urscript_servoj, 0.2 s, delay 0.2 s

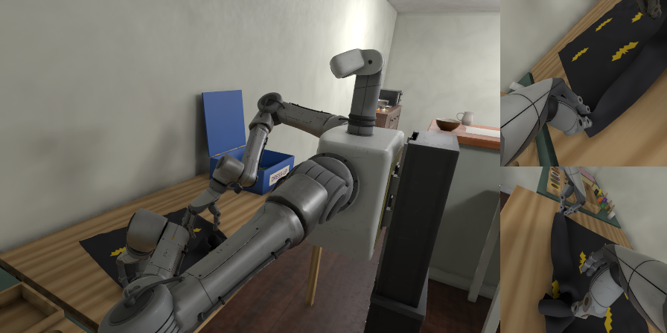R joints 93 41 -113 125 36 -39 77, 500 25 859, -6 -9 -99, 57 81 -11, 66, tips 12 10 134, 25 92 135, 6 92 135, -11 92 132. L joints 20 71 -43 132 41 -67 50, 494 319 815, -17 4 -98, -95 24 18, 0, tips 17 -41 134, 26 -52 135, 5 -51 135, -11 -51 132. Torso joints 692. Base. Camera -94 855 1426, 44 -84 -31, -87 -49 7
servoj([1.6239, 0.7094, -1.9798, 2.1800, 0.6296, -0.6885, 1.3462]) # right
rq_move(93) # right
set_thumb([0.012, 0.010, 0.134]) # right
set_index([0.025, 0.092, 0.135]) # right
set_middle([0.006, 0.092, 0.135]) # right
set_ring([-0.011, 0.092, 0.132]) # right
servoj([0.3420, 1.2398, -0.7496, 2.3091, 0.7236, -1.1632, 0.8689]) # left
rq_move(255) # left
set_thumb([0.017, -0.041, 0.134]) # left
set_index([0.026, -0.052, 0.135]) # left
set_middle([0.005, -0.051, 0.135]) # left
set_ring([-0.011, -0.051, 0.132]) # left
set_torso([0.692])
set_base([0.000, 0.000, 0.0000])

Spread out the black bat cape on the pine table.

servoj([1.7086, 0.8370, -1.9750, 2.3022, 0.7339, -0.7426, 1.3872]) # right
set_thumb([0.023, -0.084, 0.111]) # left
set_index([0.018, -0.029, 0.122]) # left
set_middle([0.005, -0.038, 0.127]) # left
set_base([0.000, 0.000, 0.0001])
